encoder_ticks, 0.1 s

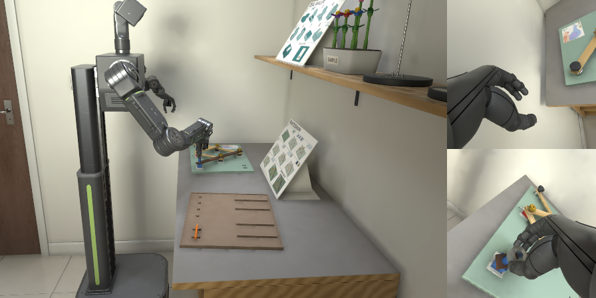R joints 34 17 -64 94 58 -61 -32, 392 76 85, -1 2 -100, 0 100 2, 21, tips 13 21 104, 20 54 105, 5 56 105, -8 36 47, -18 35 43. L joints -55 27 61 137 48 -70 21, 229 498 224, 1 0 -100, -85 -53 -1, 32, tips 13 -17 105, 20 -61 106, 5 -61 106, -8 -34 55, -18 -33 50. Torso joints 860. Base. Camera 304 -1621 657, 12 95 -30, 99 -11 3
2439,2241,1318,3115,2703,1349,1680,21,13,21,104,20,54,105,5,56,105,-8,36,47,-18,35,43,1424,2358,2742,3608,2591,1251,2291,32,13,-17,105,20,-61,106,5,-61,106,-8,-34,55,-18,-33,50,860,0,0,2048

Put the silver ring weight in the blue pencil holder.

2441,2238,1315,3113,2697,1345,1685,6,14,36,100,19,46,103,5,48,102,-8,36,46,-18,35,43,1424,2358,2741,3608,2590,1251,2290,32,13,-16,105,20,-61,106,5,-61,106,-8,-34,55,-18,-33,49,860,0,0,2048
